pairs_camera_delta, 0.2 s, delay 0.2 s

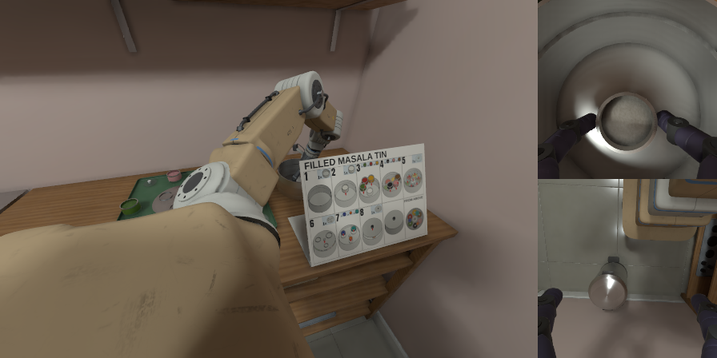R 299 437 33, 0 81 58, -26 -56 79, 126, tips 0 -74 146, 0 74 147. L 134 1 792, -20 67 71, 68 -43 60, 57, tips 0 37 146, 0 -37 147. Base. Head 75 35. Camera 501, 0 -81 -58

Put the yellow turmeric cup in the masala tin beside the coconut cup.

R: position x=+0 y=+0 z=+0 rotation rx=+0.1 ry=+0.0 rz=+0.0 | L: position x=+0 y=-1 z=-1 grip=+6 thumb thumb_x=+0 thumb_y=+3 thumb_z=+0 index index_x=+0 index_y=-3 index_z=+0 | head pan=-0.2 tilt=+0.1
